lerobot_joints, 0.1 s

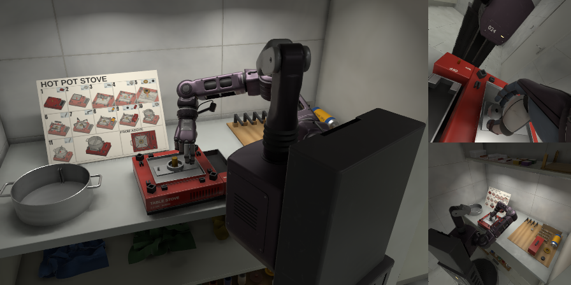R joints 109 30 -113 85 146 -81 -96, 443 -57 92, 0 0 -100, -76 65 0, 34, tips 12 15 105, 20 62 105, 5 62 105, -8 33 55, -18 33 50. Torso joints 537. Base. Camera -339 466 643, 69 -55 -47, -62 -79 1
{"j1.pos": 109.3, "j2.pos": 29.7, "j3.pos": -112.8, "j4.pos": 85.2, "j5.pos": 145.8, "j6.pos": -80.9, "j7.pos": -96.2, "grip.pos": 43, "thumb_x.pos": 12.3, "thumb_y.pos": 15.4, "thumb_z.pos": 104.5, "index_x.pos": 20.2, "index_y.pos": 62.4, "index_z.pos": 105.3, "middle_x.pos": 5.0, "middle_y.pos": 62.4, "middle_z.pos": 104.8, "ring_x.pos": -8.1, "ring_y.pos": 33.4, "ring_z.pos": 55.5, "little_x.pos": -17.6, "little_y.pos": 33.2, "little_z.pos": 49.8, "t1.pos": 537.1, "forward.pos": 0.0, "left.pos": 0.0, "turn_left.pos": 0.0}

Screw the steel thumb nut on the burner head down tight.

{"j1.pos": 109.4, "j2.pos": 29.6, "j3.pos": -112.8, "j4.pos": 85.3, "j5.pos": 145.6, "j6.pos": -80.7, "j7.pos": -95.9, "grip.pos": 42, "thumb_x.pos": 12.2, "thumb_y.pos": 17.0, "thumb_z.pos": 104.5, "index_x.pos": 20.2, "index_y.pos": 61.4, "index_z.pos": 105.3, "middle_x.pos": 5.0, "middle_y.pos": 62.6, "middle_z.pos": 104.7, "ring_x.pos": -8.2, "ring_y.pos": 33.8, "ring_z.pos": 55.1, "little_x.pos": -17.9, "little_y.pos": 33.2, "little_z.pos": 49.6, "t1.pos": 537.1, "forward.pos": 0.1, "left.pos": -0.2, "turn_left.pos": 0.0}
